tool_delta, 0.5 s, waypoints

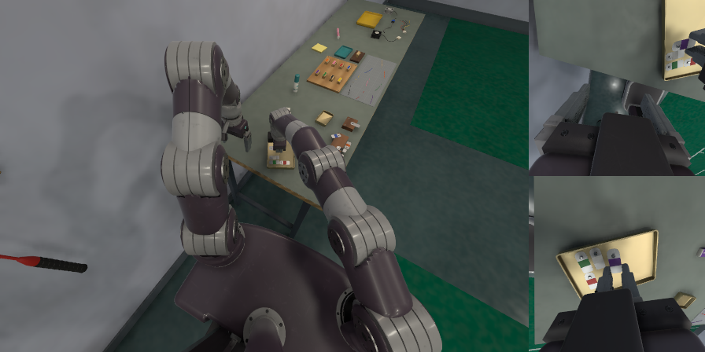R 65 699 554, 5 97 24, 3 -24 97, 19. L -109 627 518, 0 100 0, 89 0 -45, 94. Camera 745, 0 86 51, 100 0 0

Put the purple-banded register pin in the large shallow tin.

R500496518502505500496 L500500500
